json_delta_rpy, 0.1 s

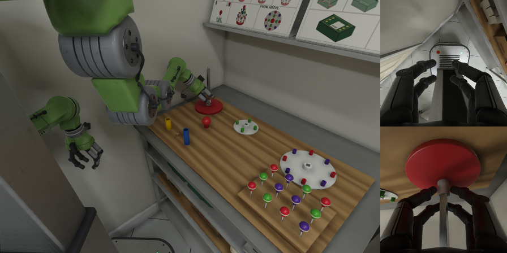R 659 -408 64, 24 -60 -77, 93 37 0, 24, tips 19 -20 147, 18 20 147, -18 8 142, -18 -8 142. L 242 70 25, 0 0 -100, 0 -100 0, 29, tips 18 23 147, 18 -22 146, -18 -22 146, -18 22 146. Base. Camera -320 -386 619, 80 7 -60, 5 -100 -6

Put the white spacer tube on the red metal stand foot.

{"right": {"position": {"x": -7.2, "y": 12.2, "z": 4.5}, "rotation": {"roll": 0.0, "pitch": 0.0, "yaw": -0.4}, "grip": 0.28, "thumb": {"thumb_x": 0.0, "thumb_y": -5.7, "thumb_z": 0.0}, "index": {"index_x": 0.0, "index_y": 6.8, "index_z": 0.0}, "middle": {"middle_x": 0.0, "middle_y": 11.3, "middle_z": 1.8}, "ring": {"ring_x": 0.0, "ring_y": -11.3, "ring_z": 1.8}}}
